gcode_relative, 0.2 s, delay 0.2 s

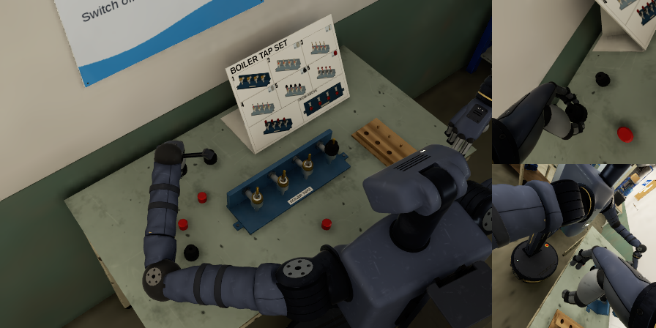R 230 -330 1092, 0 0 -100, -34 94 0, 53, tips 15 13 124, 24 81 125, 6 81 125, -10 40 66, -22 39 60. L 631 305 887, 0 1 -100, -95 32 0, 35, tips 15 -21 125, 24 -72 126, 6 -71 126, -10 -41 57, -22 -41 52. Base. Camera -253 512 2139, 53 -25 -81, -43 -90 0

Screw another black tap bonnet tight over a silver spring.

T1 G91 G1 X0.0 Y0.0 Z0.0 A0.0 B0.0 C0.0 S53.6
T2 G91 G1 X-23.0 Y-51.0 Z16.4 A0.0 B0.4 C3.1 S20.1
